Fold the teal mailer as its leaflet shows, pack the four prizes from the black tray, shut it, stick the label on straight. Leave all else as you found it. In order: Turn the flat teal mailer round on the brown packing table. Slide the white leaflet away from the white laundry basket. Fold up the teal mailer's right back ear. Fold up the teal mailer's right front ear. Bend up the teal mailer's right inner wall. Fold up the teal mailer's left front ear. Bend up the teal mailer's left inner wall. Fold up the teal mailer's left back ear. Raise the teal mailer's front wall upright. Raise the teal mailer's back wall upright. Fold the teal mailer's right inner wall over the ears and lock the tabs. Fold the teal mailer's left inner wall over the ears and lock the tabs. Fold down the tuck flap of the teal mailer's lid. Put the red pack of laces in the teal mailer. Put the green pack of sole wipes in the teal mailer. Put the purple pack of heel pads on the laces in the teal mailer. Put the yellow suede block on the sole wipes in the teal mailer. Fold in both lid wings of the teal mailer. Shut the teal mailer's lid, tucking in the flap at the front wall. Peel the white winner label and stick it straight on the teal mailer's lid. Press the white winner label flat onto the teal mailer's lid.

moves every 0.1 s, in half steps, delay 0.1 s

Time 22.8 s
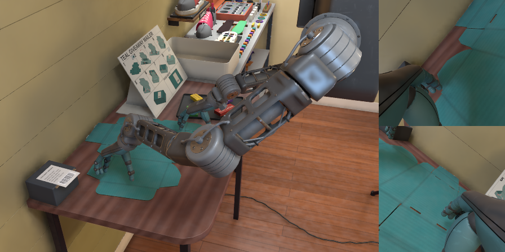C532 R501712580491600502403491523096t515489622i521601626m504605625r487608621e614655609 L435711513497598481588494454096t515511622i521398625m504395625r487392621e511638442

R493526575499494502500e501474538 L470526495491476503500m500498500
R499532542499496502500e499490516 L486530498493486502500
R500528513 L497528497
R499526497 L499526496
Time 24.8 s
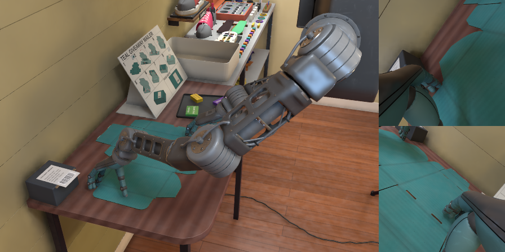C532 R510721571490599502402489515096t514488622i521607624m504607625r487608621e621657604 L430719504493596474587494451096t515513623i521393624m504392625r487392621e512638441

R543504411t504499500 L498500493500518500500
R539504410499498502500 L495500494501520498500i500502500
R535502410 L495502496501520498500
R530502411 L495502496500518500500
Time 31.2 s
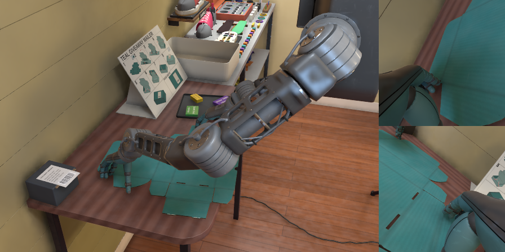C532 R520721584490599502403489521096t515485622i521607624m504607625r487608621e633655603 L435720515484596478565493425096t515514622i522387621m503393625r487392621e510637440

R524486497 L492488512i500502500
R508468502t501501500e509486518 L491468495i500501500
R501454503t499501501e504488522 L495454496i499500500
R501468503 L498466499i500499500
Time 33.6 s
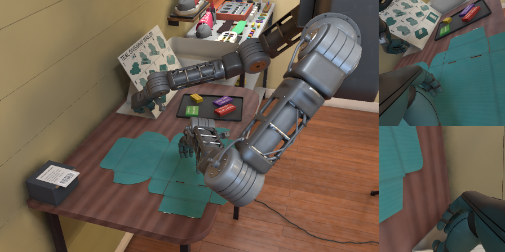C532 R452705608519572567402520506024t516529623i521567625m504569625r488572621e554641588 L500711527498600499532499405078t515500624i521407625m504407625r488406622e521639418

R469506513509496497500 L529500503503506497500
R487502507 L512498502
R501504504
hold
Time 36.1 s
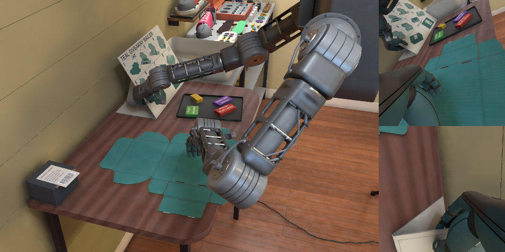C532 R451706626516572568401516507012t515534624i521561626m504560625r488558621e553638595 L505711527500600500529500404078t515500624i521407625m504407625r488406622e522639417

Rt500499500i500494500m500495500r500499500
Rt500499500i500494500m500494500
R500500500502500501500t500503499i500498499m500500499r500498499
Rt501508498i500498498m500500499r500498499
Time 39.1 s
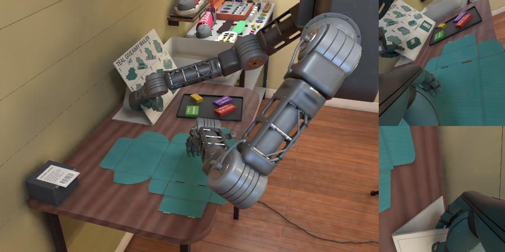C532 R449706613516571568401515507023t514527624i521564625m503566625r488568622e551638588 L505711527500600500529500404078t515500624i521407625m504407625r488406622e522639417

hold
hold
R497500489
R491500470
R485500447
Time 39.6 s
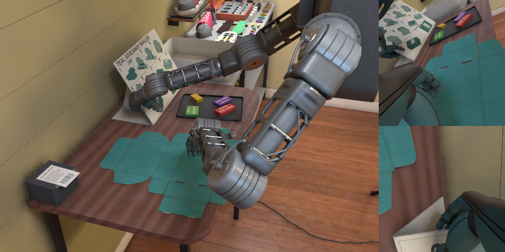C532 R449706611516571568401515507026t515526624i521567625m503567625r488568621e551638588 L505711528500600500529500404078t515500624i521407625m504407625r488406622e522639417

R487500429
R498500428493498502500e497500484
R515500440482492505500e526524529
R532502458475488505500e554544555
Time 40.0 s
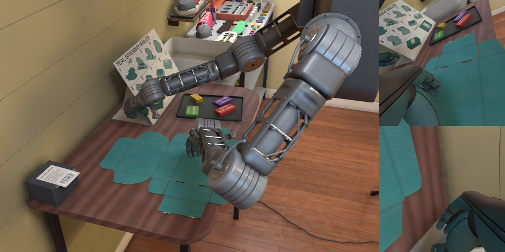C532 R447706597514574566401514505026t515526624i521567625m503567625r488568621e548637581 L505711527500600500529500404078t515500624i521407625m504407625r488406622e522639417

R544500466473488506500
R548498469471488506500
R551496472471488506500
R541498482479490506500e559530527
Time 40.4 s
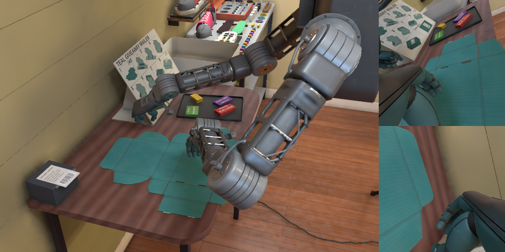C532 R456706588505586550401509493026t515526624i521567625m503567625r488568621e561646592 L505711527500600500529500404078t515500624i521407625m504407625r488406622e522640417

R521500492491496503500
hold
R496498501
hold
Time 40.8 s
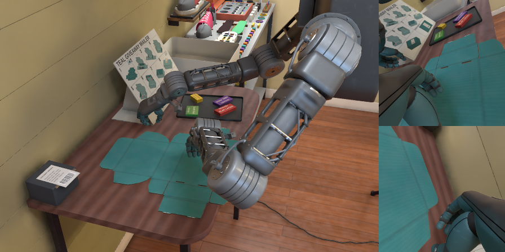C532 R459706586501590544401506490026t515526624i521567625m503567625r488568621e569650596 L505711527500600500529500404078t515500624i521407625m504407625r488406622e522639417

hold
hold
R499500497
hold
hold
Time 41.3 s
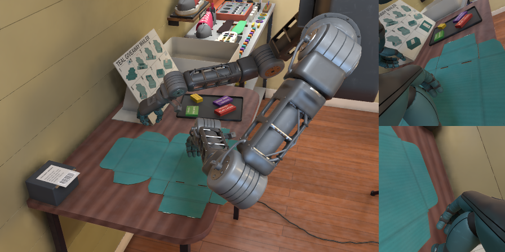C532 R459706586501590544401507490026t515526624i521567625m503567625r488568621e569650596 L505711527500600500529500404078t515500624i521407625m504407625r488406622e522639417

hold
Rt500499500i499502500m501499500
Rt500491502i498512502m501492494r500495498
Rt500478502i497525502m501481478r501480485
Rt500468499i495529499m501480463r502474467
Rt501471497i496526496m502488461r502480452
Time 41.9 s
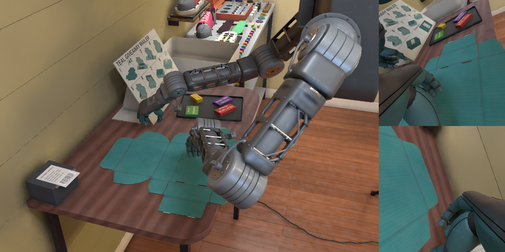C532 R459706586501590544401507490037t514517626i520580628m504557617r488559617e568650596 L505711527500600500529500404078t515500624i521407625m504407625r488406622e522639417

Rr501491465
Rm500498490
Rm500499494r500500494
Rr500501496
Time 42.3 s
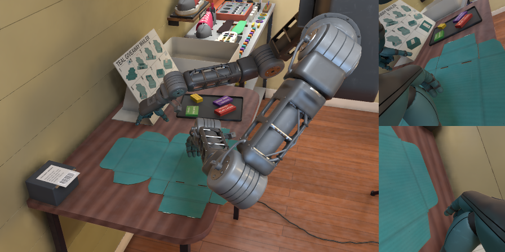C532 R459706586501590544401507490072t515488623i516606624m506545578r490539570e568650596 L505711527500600500529500404078t515500624i521407625m504407625r488406622e522639417

R508504502496492499500t500511501i500488502
R520508502490478497500
R532512506487468494500t500513500i500487500
R534514505485464493500t500510496i500489492
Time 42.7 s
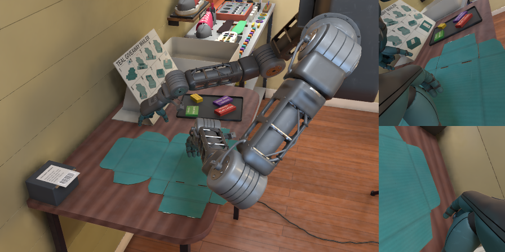C532 R461707586499591542402507482058t516497624i516596626m506544574r490540566e571650598 L505711527500600500529500404078t515500624i521407625m504407625r488406622e522639417

R532512504485466495500t500511489i500489486
R532512504485466495500t500512484i500489484
R534512505485464495500i499497492
R534510505485464495500t500505492i500497495
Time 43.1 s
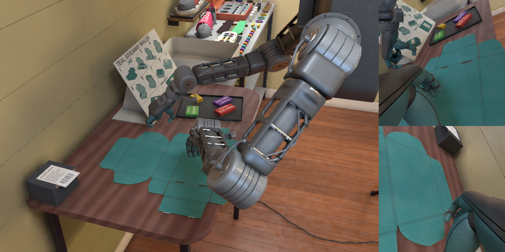C532 R468710586493595531410508457035t516512614i516580612m506544574r490540566e578649608 L505711527500600500529500404078t515500624i521407625m504407625r488406622e522639417

R536512505485466493500t500502499i500499500r500501499
R534512505485466493500t500499500i500501500
R534512506485466495500t500500499i500499499
R534510506485466495500
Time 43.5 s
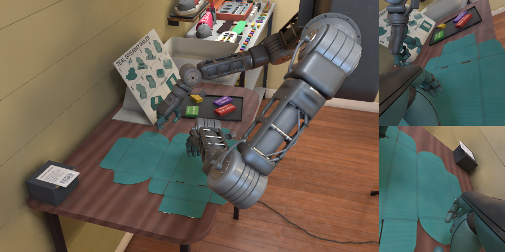C532 R476712586491598518425505434030t516516608i516578609m506544574r490541566e582645616 L505711527500600500529500404078t515500624i521407625m504407625r488406622e522639417

R536510507485464493500t500501499i500499499r500500501
R536510507485464493500
R536510507485466495500
R536512507485466495500
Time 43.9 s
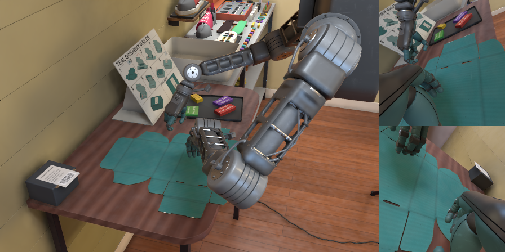C532 R483715587491600505445500416029t516517607i516577608m506544574r490541566e584643620 L505711527500600500529500404078t515500624i521407625m504407625r488406622e522639417

R536512507485464493500
R535510509487464494500
R527506507490472497500
R514504502494486498500
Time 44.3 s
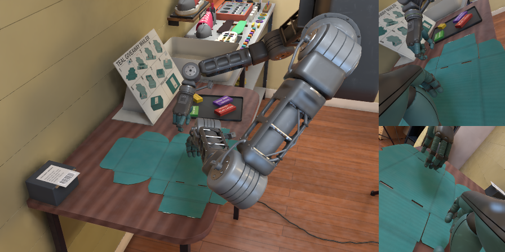C532 R492717589496600492469491405029t516517607i516577608m506544574r490541566e582643619 L505711527500600500529500404078t515500624i521407625m504407625r488406622e522639417

hold
hold
hold
hold
R493520496 L498524499
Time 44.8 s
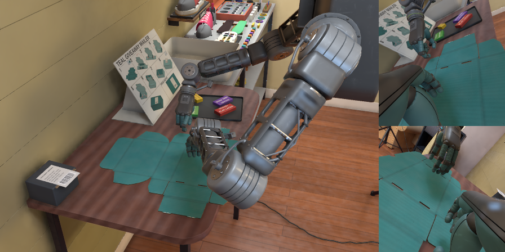C532 R493718589497599490475489404029t516517607i516577608m506544574r490541566e581643619 L505711527500600500529500404078t515500624i521407625m504407625r488406622e522639417

R490538493 L496546501
R492534491 L498546499
R497522495 L502534501
R497518497 L502528501
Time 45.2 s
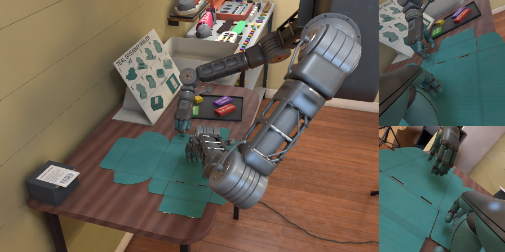C532 R492723587497599489475489404029t516517607i516577608m506544574r490541566e578645615 L504718527500600500529500404078t515500624i521407625m504407625r488406622e523642419

R499516497 L500524500
R499510497 L501522496
Lt499496501m499496501
R504510495 Lt499495501m499494501
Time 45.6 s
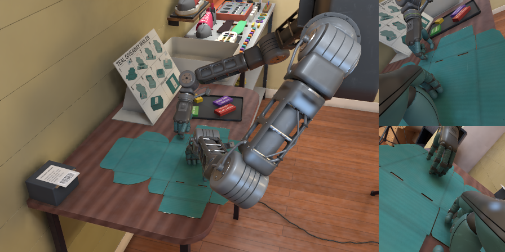C532 R491725587497599490474490404029t517517606i516577608m506544574r490541566e577645613 L504720529500600501529501404080t515504624i521407625m505411624r488406622e524643421

L503520490t499494501
R504510495t498499501 Lt499493501m499493502
R502508488 Lm499492502
R500508481t497499501 Lt499492501m499491502
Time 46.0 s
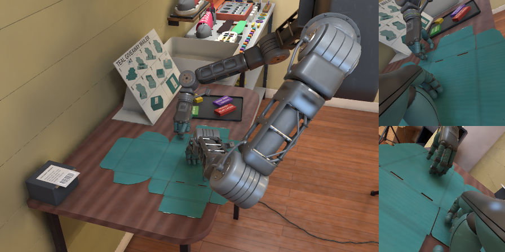C532 R491725587497600491474490404029t517517606i516577608m506544574r490541566e577645614 L504720529500600501529501404080t515503624i521406625m505410624r488406622e524643420

R499506477 Lt499491501
R501506477t498500500 Lm498490502
L502520492498498499500t499491501
Lt499491501m498490501
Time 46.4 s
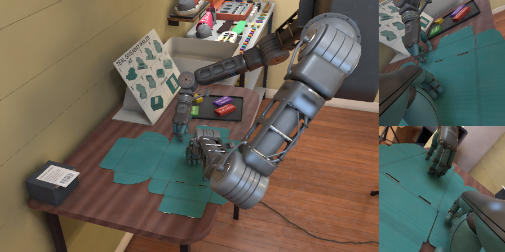C532 R490725584497600491474490404030t515516607i516577608m506544574r490541566e577645613 L504720528500600501529501404080t515502624i521406625m504409625r488406622e524643420

Lt500490501m498489501
Rt501501500 L500522494t500490501m498489501
R504504493 Lt500490501m498489501
R504496493 Lt500489501
R502484492
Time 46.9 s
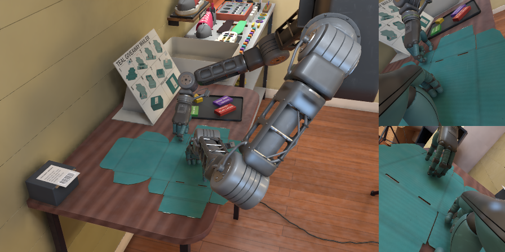C532 R490725584497600491474490404030t514516607i516577608m506544574r490541566e577645613 L504720528500600501529501404081t515502624i521406625m504406625r488406622e524643420

R499468489t502501499
R497456482 Lt499488501
R495450469t501503498
R493450456 Lm499493502
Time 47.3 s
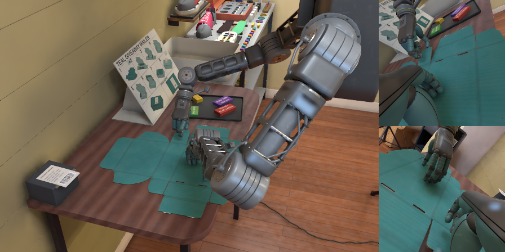C532 R490718582497599490474490404031t516515608i516577608m506544574r490541566e578645615 L504720528500600501529501404081t515502624i521406625m504405625r488406622e524643420

R490460440
R487474427 Lt499487501
R486494418t499503499e478506478 L502522492
R488516419t498502499 Lm499491501
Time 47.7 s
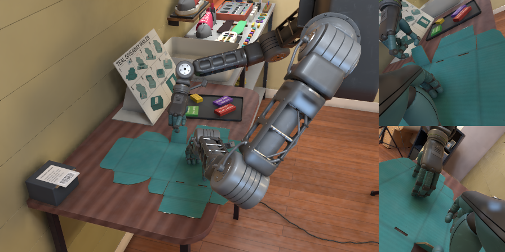C532 R487708571496600491474490404028t518518606i516577608m506544574r490541566e578644615 L504720529499600501529501404078t515499625i521406625m504407626r488406622e524643420

R491538434t498499500
R493552448 Lt499492500m499493500
R492552458t499496501 Lt499494500
R493550470 Lt499495500
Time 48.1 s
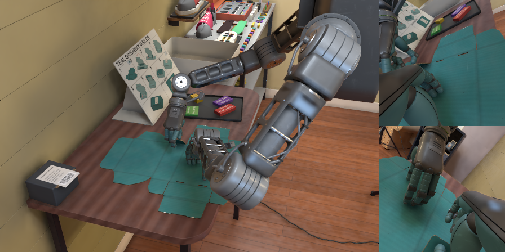C532 R484716557497599490475490404027t516519606i516577608m506544574r490541566e572646608 L504720528500600501529501404074t515495625i521406625m504405626r488406622e524643420

R497542484t500497501 Lt499497500
R500530494t500498500 Lt499498500
R501516498 Lt499499500m498494500
Rt500499500 Lt499500500
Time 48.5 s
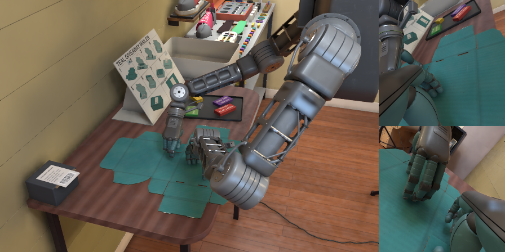C532 R482723554497599490474489404029t516517607i516577608m506544574r490541566e569648601 L504720528500600501529501404075t515495624i521406625m504406626r488406622e524643420

R504512499 Lm499495500
R504506499 Lt499500501
R504474499t499498500 Lt499500501
R508436502 Lt499501501
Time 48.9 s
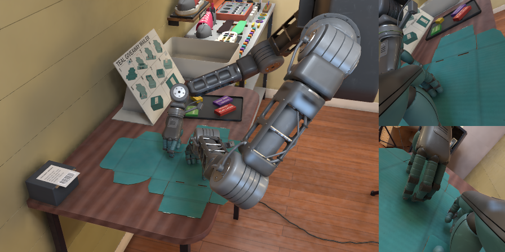C532 R483722554497599491474490404029t516516607i516577608m506544574r490541566e569648601 L504720529500600500529500404076t515496625i521406625m504404625r488406622e524643420

R520412515 Lt499502500m500497500
R543418528t500501500 Lt499503500m500498501
R572444531e564486569 Lt498503500
R594474528e580488565 Lt498504500m500499501
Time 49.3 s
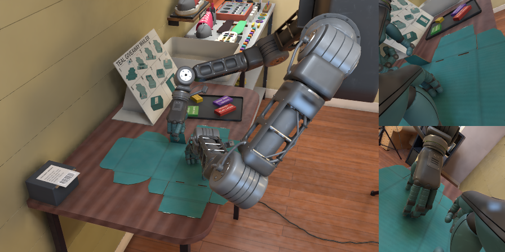C532 R489705558496599490474490404030t516516607i516577608m506544574r490541566e576646611 L504720529500600500529500404076t516497625i521406625m504405625r488406622e524643421

R605500525e587490557 Lt498504499
R605514527 Lt499500500i500502500m500499500
R600524529 Lt500494500i500505501m500502500
R597532533 Lt500488500i500508501m500504500
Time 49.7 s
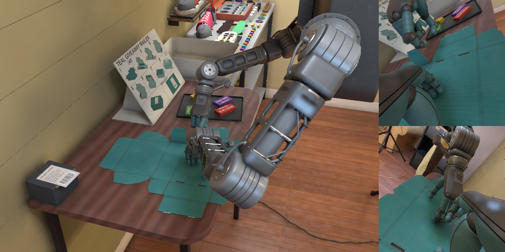C532 R511705564496599490474490404029t516517607i516577608m506544574r490541566e595643624 L504720529500600500529500404076t515497625i521408625m504405625r488406622e524643421

R592542535 Lt500491500i500505500
R586552540 Lt500494500i500501500m500504500
R575562541 Lt500497500
R566566538 Lt499499500i500498500
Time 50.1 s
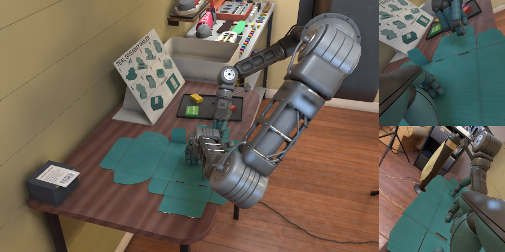C532 R530715572497599490474489404029t516517607i516577608m506544574r490541566e611639630 L504720529500600500529500404073t516496625i521411626m504405625r488406622e524643421

R540550521 Lt499500500m500502500
R513530504 Li500497499
R500520494 Lt500501500
R501518492 Li500497500
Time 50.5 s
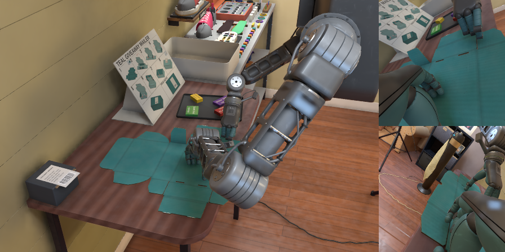C532 R536724575497599490475489404029t516517607i516577608m506544574r490541566e617639630 L504720529500600500529500404073t516497624i521410625m504407625r488406622e524643421

R499510489
R499506483 Lt500501500i500499500m500500501
R499506477
R498506479
